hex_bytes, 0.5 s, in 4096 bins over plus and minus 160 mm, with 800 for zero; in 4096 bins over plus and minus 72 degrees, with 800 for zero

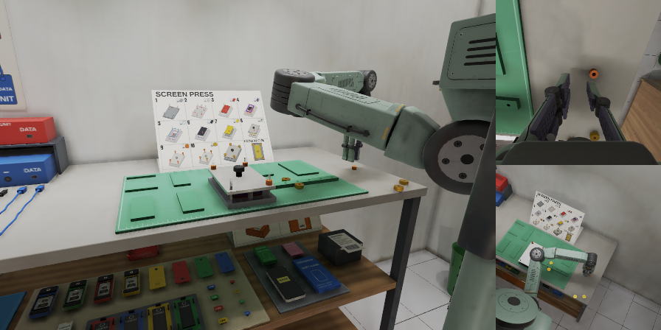R 365 226 910, 0 100 -1, 89 1 46, 26. Base. Camera 284, 0 28 96, 100 -1 0

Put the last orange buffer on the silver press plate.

85492A82780580A87FC81800800800
